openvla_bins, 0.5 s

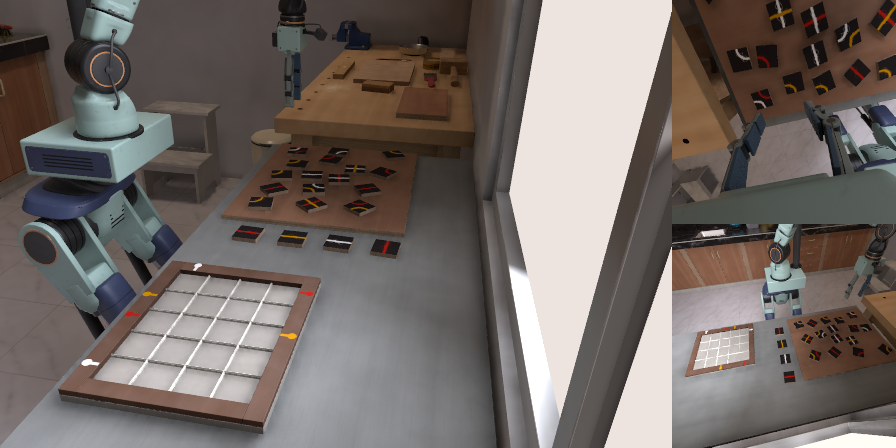R -116 -347 1496, -3 89 45, -16 44 -88, 70. Base. Camera 573, 2 -89 -45

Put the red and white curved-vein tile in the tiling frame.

135 177 203 128 124 126 130 128 128 128
